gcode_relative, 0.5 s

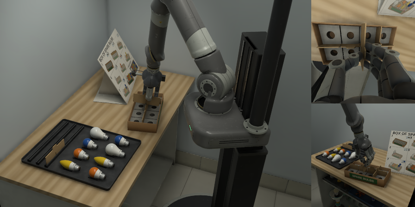R 268 -398 123, 5 -20 -98, -27 -95 18, 0, tips 0 -11 175, 30 10 177, 0 10 177, -30 10 177. Base. Camera 455 1196 1160, -11 -82 -56, -99 12 3

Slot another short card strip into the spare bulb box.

G91 G1 X-2.4 Y1.4 Z-22.7 A0.6 B2.5 C0.0 S0.0
